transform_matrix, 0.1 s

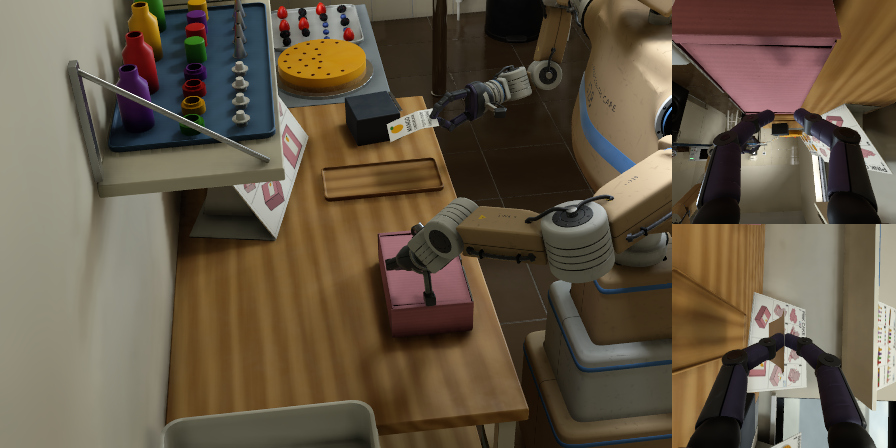R 331 -393 144, 88 47 -1, 1 0 100, 0, tips 0 -5 145, 0 5 146. L 457 103 130, 4 -71 -71, 100 5 0, 22, tips 0 20 146, 0 -19 147. Base. Camera 663 1478 1237, -4 -81 -59, -99 9 -6
right matrix: -0.474 0.015 0.880 0.331 0.880 -0.002 0.474 -0.393 0.008 1.000 -0.012 0.144; gripper: 0.000; thumb: 0.000 -0.005 0.145; index: 0.000 0.005 0.146
left matrix: -0.040 0.999 0.035 0.457 0.704 0.053 -0.708 0.103 -0.709 -0.003 -0.705 0.130; gripper: 0.022; thumb: 0.000 0.020 0.146; index: 0.000 -0.019 0.147
base: 0.000 0.000 0.000

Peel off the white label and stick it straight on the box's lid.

right matrix: -0.482 0.042 0.875 0.336 0.876 -0.002 0.482 -0.336 0.022 0.999 -0.035 0.144; thumb: 0.000 0.021 0.129; index: 0.000 -0.034 0.117
left matrix: -0.039 0.999 0.036 0.457 0.704 0.053 -0.708 0.102 -0.709 -0.002 -0.705 0.131; gripper: 0.023; thumb: 0.000 0.020 0.147
